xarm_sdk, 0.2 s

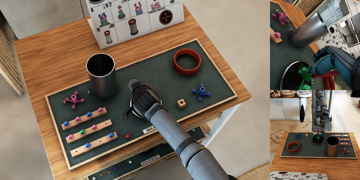R 512 24 110, 10 -18 -98, 99 -3 10, 21, tips 13 22 104, 19 56 105, 6 56 105. Base. Camera 103 209 968, 43 -19 -88, -41 -91 -1
arm.set_servo_cartesian([511.6, 24.3, 109.5, 173.9, 10.2, 87.3])
arm.set_gripper_position(225)
arm.move_thumb(12.6, 22.5, 104.0)
arm.move_index(19.5, 56.3, 105.2)
arm.move_middle(5.8, 56.4, 105.3)
base.move(0.0, 0.0, 0.0)

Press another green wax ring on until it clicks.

arm.set_servo_cartesian([511.4, 23.9, 102.0, 174.0, 9.7, 86.8])
arm.set_gripper_position(230)
arm.move_thumb(12.6, 22.2, 104.0)
arm.move_middle(6.0, 57.0, 105.3)
base.move(0.0, 0.1, 0.0)
